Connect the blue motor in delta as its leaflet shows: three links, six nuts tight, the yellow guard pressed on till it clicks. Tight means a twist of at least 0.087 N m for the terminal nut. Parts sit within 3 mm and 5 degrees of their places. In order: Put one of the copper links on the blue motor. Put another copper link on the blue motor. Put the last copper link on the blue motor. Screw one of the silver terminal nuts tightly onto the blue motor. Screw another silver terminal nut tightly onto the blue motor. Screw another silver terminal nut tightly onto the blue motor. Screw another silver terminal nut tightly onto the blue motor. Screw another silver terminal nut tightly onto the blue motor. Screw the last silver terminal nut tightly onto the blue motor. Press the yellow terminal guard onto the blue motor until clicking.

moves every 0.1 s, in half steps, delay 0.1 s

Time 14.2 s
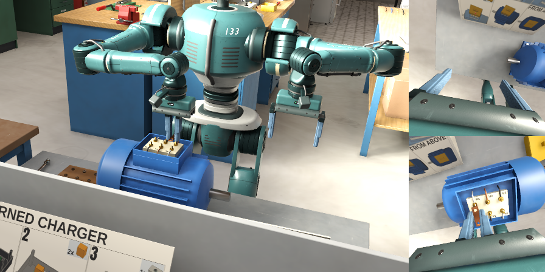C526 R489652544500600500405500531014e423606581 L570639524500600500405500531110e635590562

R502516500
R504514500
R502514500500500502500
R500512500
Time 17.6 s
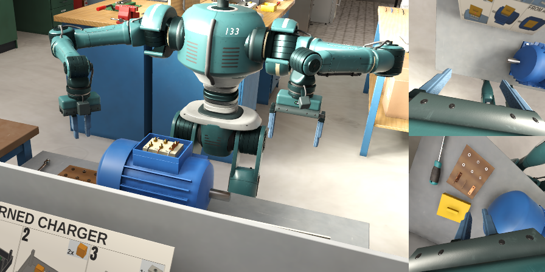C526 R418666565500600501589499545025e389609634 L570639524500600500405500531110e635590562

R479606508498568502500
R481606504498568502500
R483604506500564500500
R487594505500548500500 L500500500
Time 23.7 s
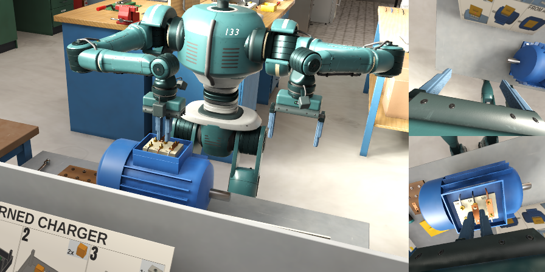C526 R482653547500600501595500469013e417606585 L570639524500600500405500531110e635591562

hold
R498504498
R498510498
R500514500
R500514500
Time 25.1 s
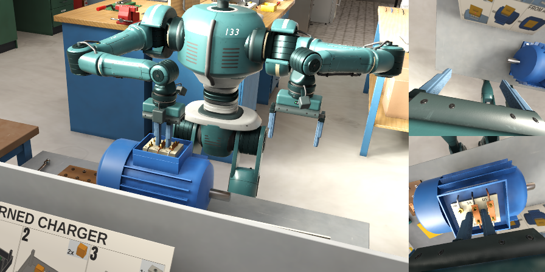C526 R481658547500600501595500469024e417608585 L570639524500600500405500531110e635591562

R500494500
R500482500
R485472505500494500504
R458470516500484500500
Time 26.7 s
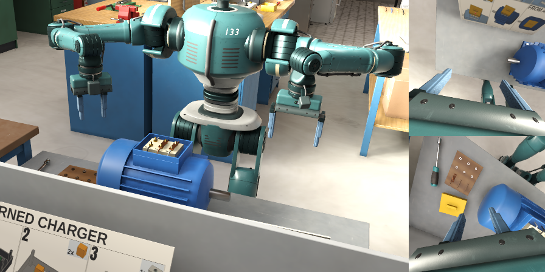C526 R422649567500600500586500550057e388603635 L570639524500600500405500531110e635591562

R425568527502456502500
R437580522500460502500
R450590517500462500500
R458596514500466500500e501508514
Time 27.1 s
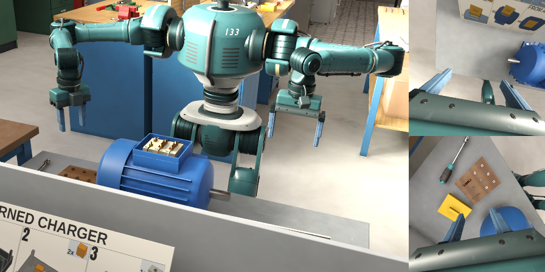C526 R409662571500600500569500572057e388604644 L570639524500600500405500531110e635591562

R465598512500468502500
R467596511500468502500
R467598511500468500500
R467598511500468500500
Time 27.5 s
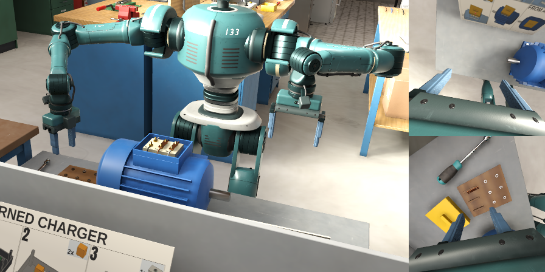C526 R399685575500600501546500589057e388609645 L570639524500600500405500531110e635591562

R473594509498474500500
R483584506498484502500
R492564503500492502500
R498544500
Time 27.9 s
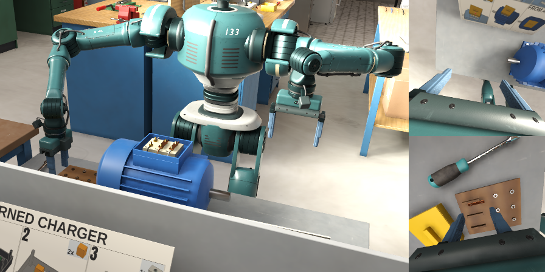C526 R395705576500600500531500595057e389615642 L570639524500600500405500531110e635591562

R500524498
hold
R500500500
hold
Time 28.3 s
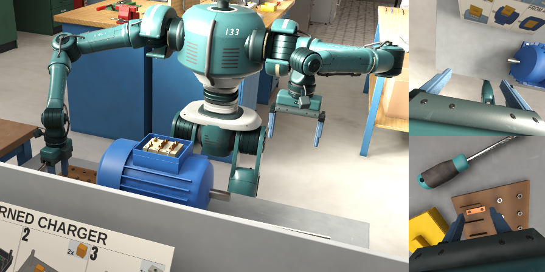C526 R394709576499600500530500595057e390616641 L570639524500600500405500531110e635591562

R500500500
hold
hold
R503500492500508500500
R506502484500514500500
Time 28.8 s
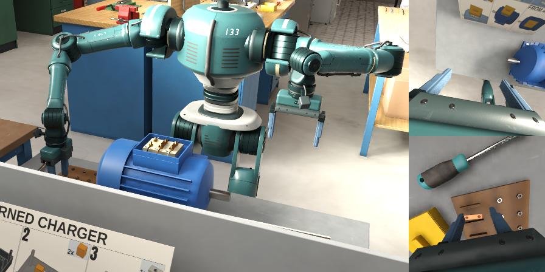C526 R394709576499600500531500595057e390616641 L570639524500600500405500531110e635591562

R508502479500516500500
R508502483500516500500
R505500488500510500500
hold
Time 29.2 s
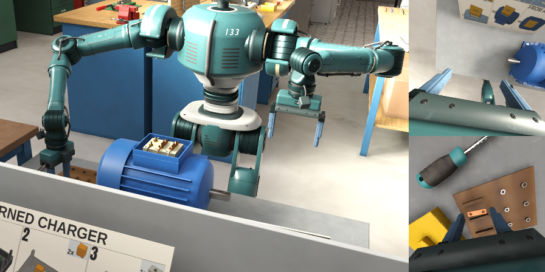C526 R396710572499600500542500591057e390617637 L570639524500600500405500531110e635591562

R500500500
hold
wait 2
R498510502
R498520502
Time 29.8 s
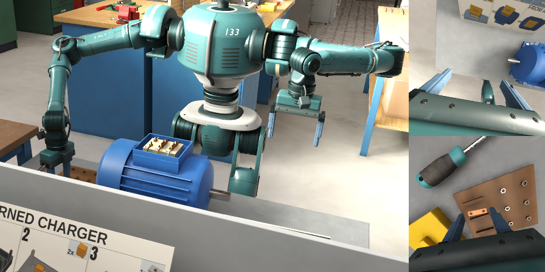C526 R396710572499600500542500591057e391618637 L570639524500600500405500531110e635591562

R500524500
R500522500
R500514500
hold
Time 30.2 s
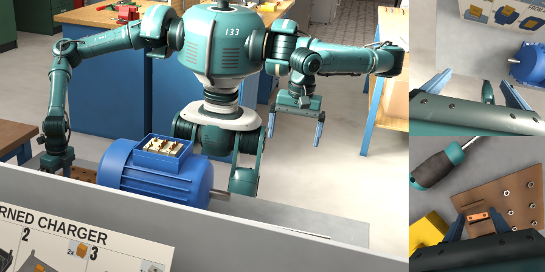C526 R396715572500600500542500591057e391620636 L570639524500600500405500531110e635591562

hold
R500502500500500500496
hold
R500502500500502500496
hold
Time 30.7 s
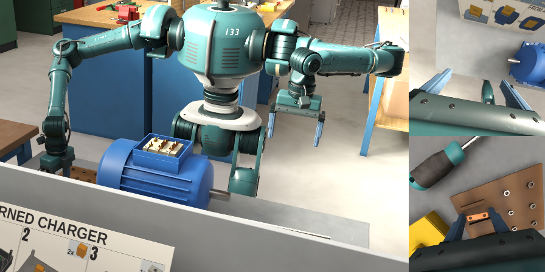C526 R396715572500600501542500591053e391620636 L570639524500600500405500531110e635591562

R500502500500500500496
hold
R500502500500500500496
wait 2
R500490500
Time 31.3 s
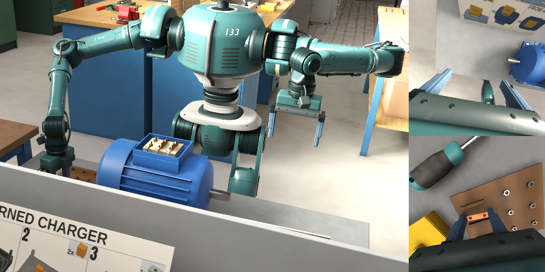C526 R396715572500600501543500591048e391620636 L570639524500600500405500531110e635591562

R500474500
R502448498
R510426497
R519410494500498500500
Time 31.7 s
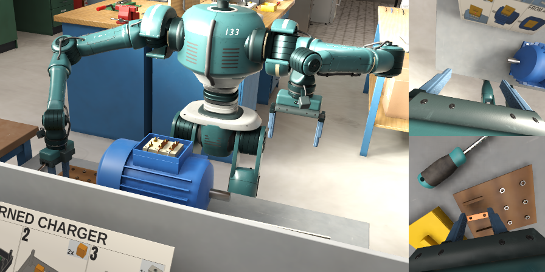C526 R397704572500600500543500591048e390616639 L570639524500600500405500531110e635591562

R527400491
R531398489500498498500e493462507
R531398489500498498500e496468502
R531398489e496472502
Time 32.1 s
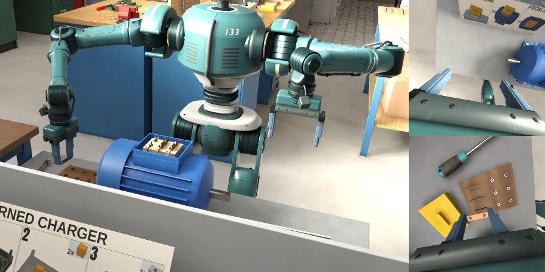C526 R402685570500600500541500591048e389610641 L570639524500600500405500531110e635591562

R533398489502498500500e499480494
R537398488502496500500e500482484
R546404487
R556412482500496500500
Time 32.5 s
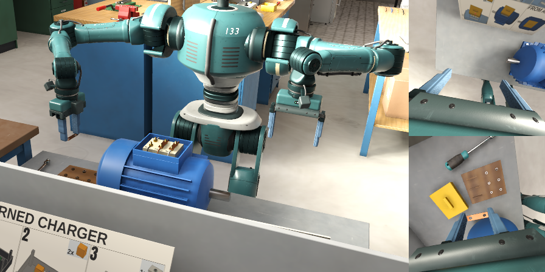C526 R411660567500600500539500592048e388604639 L570639524500600500405500531110e635590562

R569422477
R583440474500496498500
R593456471500496498500
R600474470500496500500
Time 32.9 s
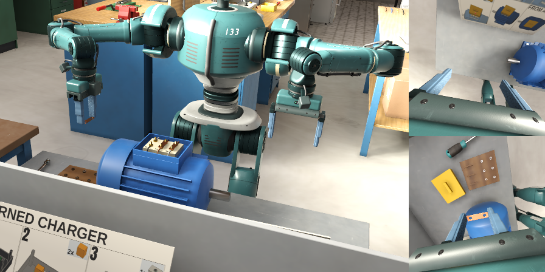C526 R426647563500600500537500593048e389602630 L570639524500600500405500531110e635590562

R604488468500496500500e527494416
R606500469500496500500e535494413
R606506470500496500500
R604506470500496498500
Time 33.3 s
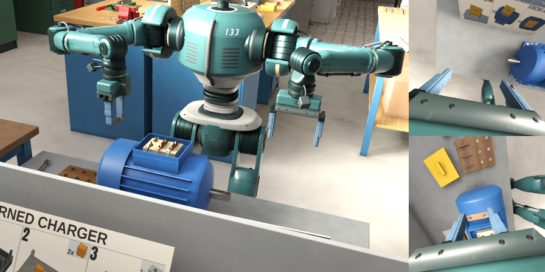C526 R448645556499600500534500594048e395601612 L570639524500600500405500531110e635591562

R602508470500496498500
R591514473500496500500
R572522479
R541528488
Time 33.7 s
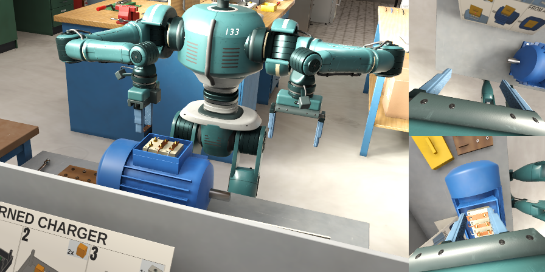C526 R469648551499600501531499595048e407602594 L570639524500600500405500531110e635590562

R515528495498498498500
R500518500
hold
hold
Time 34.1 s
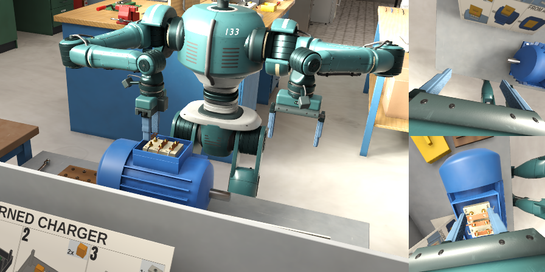C526 R472652550500600500530500595048e410605591 L570639524500600500405500531110e635590562

hold
R502502500
R502504498
R502508498
R502508500
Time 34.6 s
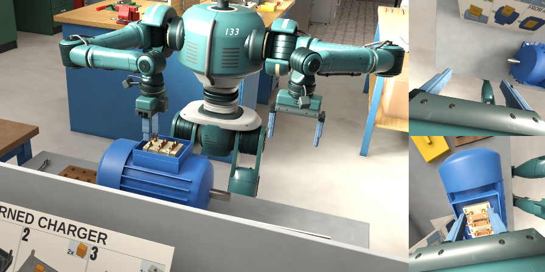C526 R473653550500600500530500595048e410605591 L570639524500600500405500531110e635590562

R502510500
R500512500
R500514500
R498514500
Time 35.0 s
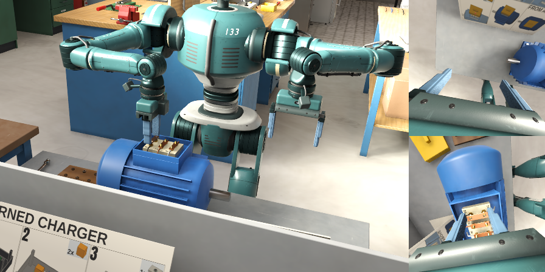C526 R473655550500600500530500595048e411606591 L570639524500600500405500531110e635590562

hold
R500510500
hold
hold
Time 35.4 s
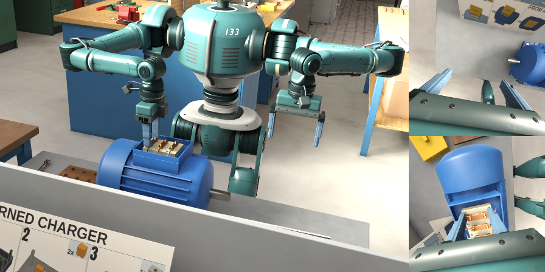C526 R473657550500600500530500595048e410607591 L570639524500600500405500531110e635590562

R500498500500500500510
R500498500500500500507
hold
hold
R500498500
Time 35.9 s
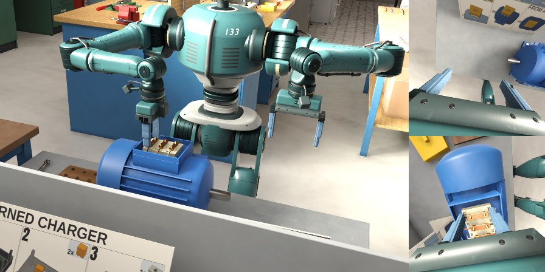C526 R473657550500600500530500595055e410607591 L570639524500600500405500531110e635590562

R500488500
R496476504500498500496
R470470519500486500500
R442472534500474500496
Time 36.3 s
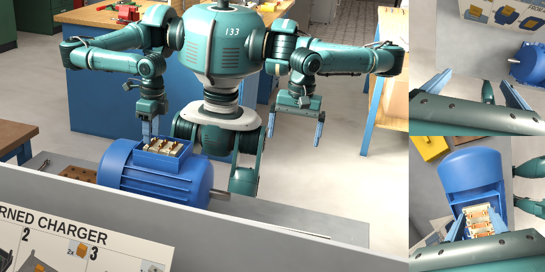C526 R472654550500600500530500595051e410606591 L570639524500600500405500531110e635590562

R421478546500464500500
R410484555500458500496
R406486557502456500500
R406486557502456502496
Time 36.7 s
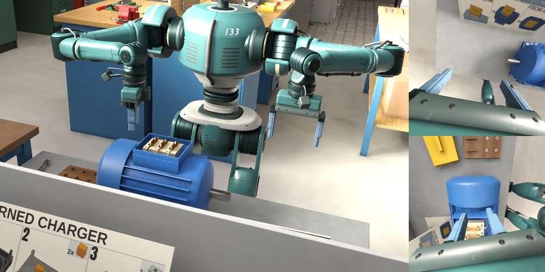C526 R454648561500600500501500600043e396603612 L570639524500600500405500531110e635590562

R406488557500456502500
R406490559500456500496
R406500557502454500500
R406512555502452500496
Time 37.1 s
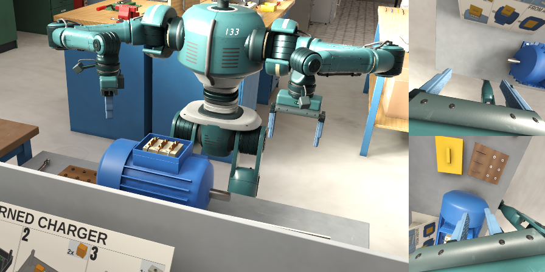C526 R436646571500600499473501596035e389602630 L570639524500600500405500531110e635590562

R410530551502452500500
R415548546500450502496
R424568539500452502500
R436582532502456500495
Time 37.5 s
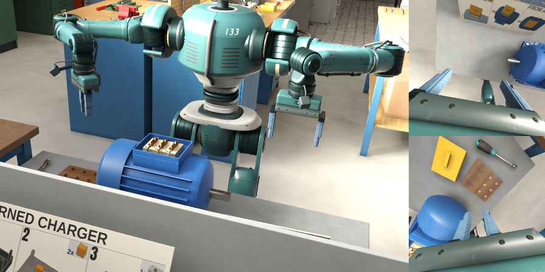C526 R417652582500600500440500580027e388601652 L570639524500600500405500531110e635590562

R447594523502460500500
R458600516500464502500
R463602512500466502500
R465602512500466500500
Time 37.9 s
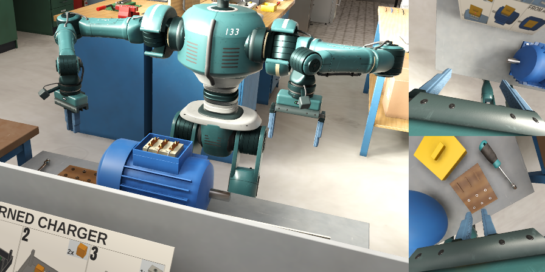C526 R405672588500600500419500559022e389602659 L570639524500600500405500531110e635590562

R465604512498466500500
R467602511498468502500
R477594508500476502500e497518474
R487582505500486500500
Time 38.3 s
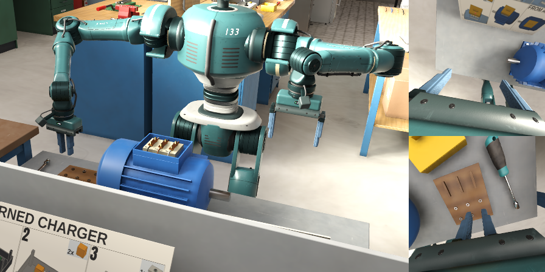C526 R397695590500600500407500537022e389606657 L570639524500600500405500531110e635590562

R492556499
R498538502
R500518500
hold
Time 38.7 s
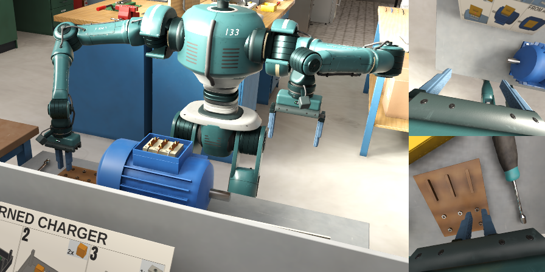C526 R395708591500600500405500531022e389610652 L570639524500600500405500531110e635591562

hold
R500504500
R500512500
R502518500
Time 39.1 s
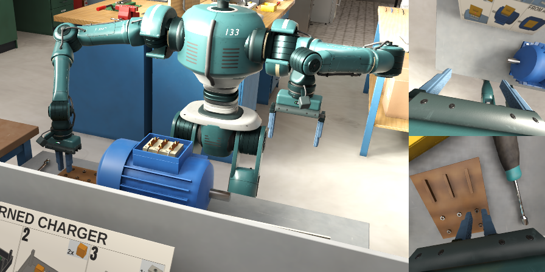C526 R395710591500600500405500531022e389610651 L570639524500600500405500531110e635591562

R502518500
R500516500
R500514500
hold
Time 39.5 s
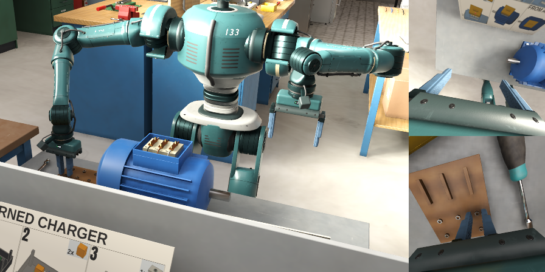C526 R395713591500600500405500531022e389612650 L570639524500600500405500531110e635591562

R500504500
hold
R500500500500500500478
hold
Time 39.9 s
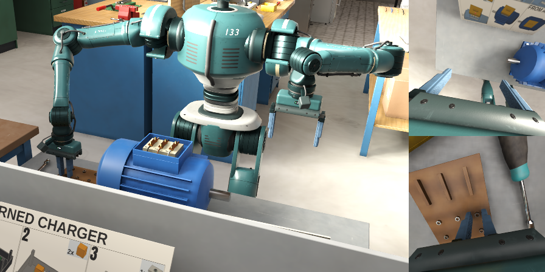C526 R395714591500600500405500531022e389612649 L570639524500600500405500531110e635591562

hold
hold
hold
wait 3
R500488500
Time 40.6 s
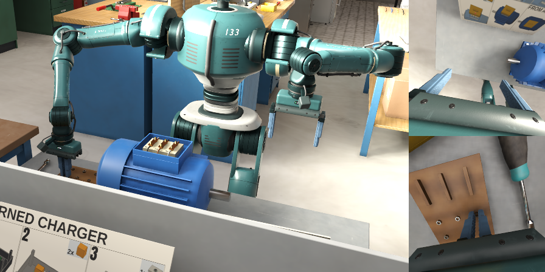C526 R395714591500600500405500531009e389612649 L570639524500600500405500531110e635591562

R500470500
R504446498
R511426495500498500500
R521410494500494500500
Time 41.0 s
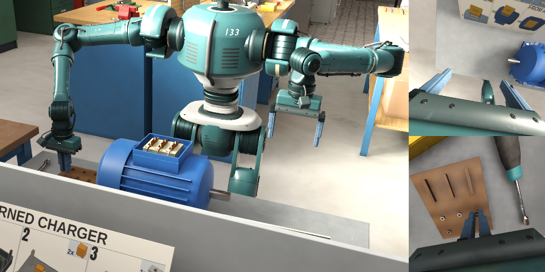C526 R396708591500600500405500531009e389610652 L570639524500600500405500531110e635591562

R527400491500490500500
R531396489502488500500
R533398487502488498500
R531396487500490498500
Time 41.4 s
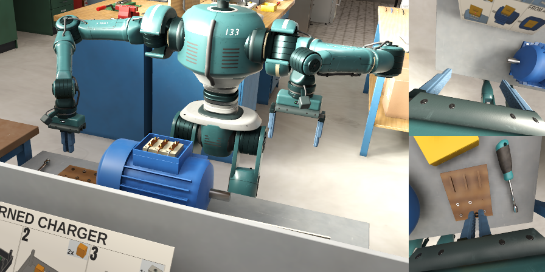C526 R401687589500600500403500525009e389604658 L570639524500600500405500531110e635591562

R533396487500490500500
R540398486502488500500
R546404481502488498500
R557412472500488498500
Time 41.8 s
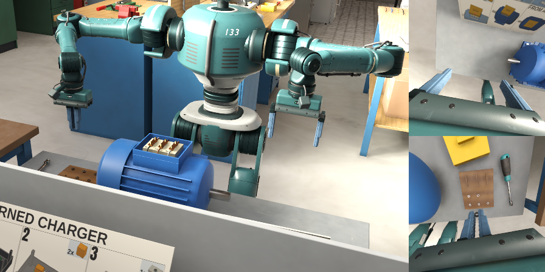C526 R409664586500600500401500517009e389601658 L570639524500600500405500531110e635591562

R568424465500486500500e493494433
R579442456500486500500e495490415
R588458449500486500500e500496401
R592476445502486500500e507500390
